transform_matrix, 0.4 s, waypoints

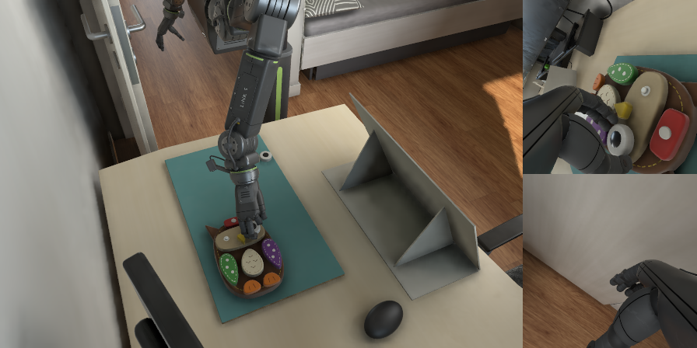R 160 -427 688, -28 2 -96, 96 -1 -28, 81, tips 13 -10 103, 18 89 104, 3 90 105, -11 90 102, -24 88 86. L 196 674 809, -22 9 -97, -36 -93 0, 38, tips 13 -12 104, 20 -63 105, 6 -63 106, -9 -36 47, -18 -35 43. Base. Camera 371 1176 1571, -25 -63 -74, -93 36 0
right matrix: 0.011 0.960 -0.279 0.160 1.000 -0.006 0.021 -0.427 0.018 -0.279 -0.960 0.688; gripper: 0.081; thumb: 0.013 -0.010 0.103; index: 0.018 0.089 0.104; middle: 0.003 0.090 0.105; ring: -0.011 0.090 0.102; little: -0.024 0.088 0.086
left matrix: 0.906 -0.361 -0.221 0.196 -0.350 -0.933 0.089 0.674 -0.238 -0.004 -0.971 0.809; gripper: 0.038; thumb: 0.013 -0.012 0.104; index: 0.020 -0.063 0.105; middle: 0.006 -0.063 0.106; ring: -0.009 -0.036 0.047; little: -0.018 -0.035 0.043
base: 0.000 0.000 0.000

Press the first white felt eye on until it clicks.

right matrix: 0.011 0.960 -0.279 0.160 1.000 -0.005 0.023 -0.427 0.020 -0.280 -0.960 0.688
left matrix: 0.905 -0.356 -0.232 0.196 -0.345 -0.935 0.087 0.674 -0.248 0.002 -0.969 0.827; gripper: 0.041; index: 0.020 -0.065 0.105; middle: 0.006 -0.066 0.105; ring: -0.009 -0.034 0.052; little: -0.018 -0.033 0.047
